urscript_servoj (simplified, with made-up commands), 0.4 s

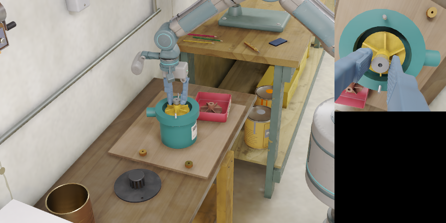R joints -14 42 85 0 54 90, 638 155 181, -1 0 -100, 97 24 -1, 30. Torso joints 204. Base. Camera -58 1294 1017, 45 -70 -55, -86 -50 -6
servoj([-0.2489, 0.7362, 1.4761, 0.0018, 0.9345, 1.5760])
rq_move(169)
set_torso([0.204])
set_base([0.000, 0.000, 0.0000])

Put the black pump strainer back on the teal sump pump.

servoj([-0.2852, 0.6801, 1.4870, -0.0053, 0.9412, 1.4555])
rq_move(73)
set_base([0.000, 0.000, -0.0001])
